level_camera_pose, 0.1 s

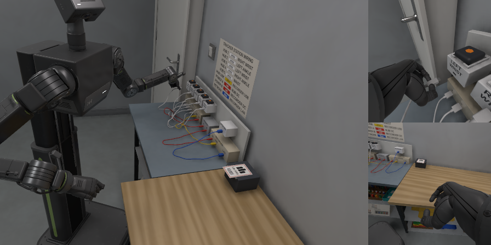R -242 662 667, 0 85 53, 100 -1 1, 11, tips 14 22 91, 15 56 91, 5 36 62, -8 34 55, -18 33 50. L 38 722 1722, 47 87 13, 28 -1 -96, 3, tips 16 -28 90, 16 -48 92, 6 -38 53, -8 -36 47, -18 -35 43. Base. Camera 843, 5 49 87, 100 -10 0
R440666417500585553600499501011t500500500i500500500m500500500r500500500l500500500 L510680681547587513528499404003t500500500i500500500m500500500r500500500l500500500 B500500500

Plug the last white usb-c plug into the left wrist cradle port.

Rl500500499 L516680682546588515531500405000t502479486i504520485m500501501
